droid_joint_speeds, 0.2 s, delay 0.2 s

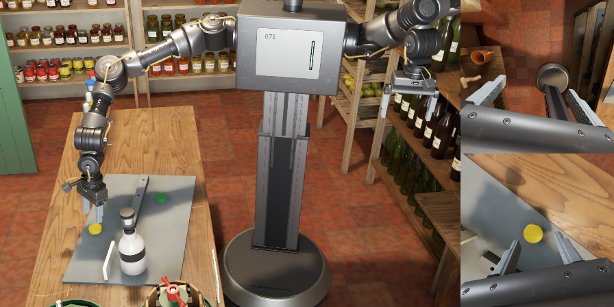R joints 68 59 -105 64 -48 -2 131, 499 -607 69, 12 -8 -99, -55 -83 0, 61. L joints -31 137 47 120 -72 36 156, 431 343 504, 0 0 -100, 0 -100 0, 110. Torso joints 889. Base. Camera 1719 36 1187, -82 -12 -55, -15 99 1

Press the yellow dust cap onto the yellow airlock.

[0.00, -0.01, 0.00, 0.00, 0.00, 0.00, 0.00, 0.44, 0.00, 0.00, 0.00, 0.00, 0.00, 0.00, 0.00, 0.00, 0.000, 0.000, 0.000, 0.00]
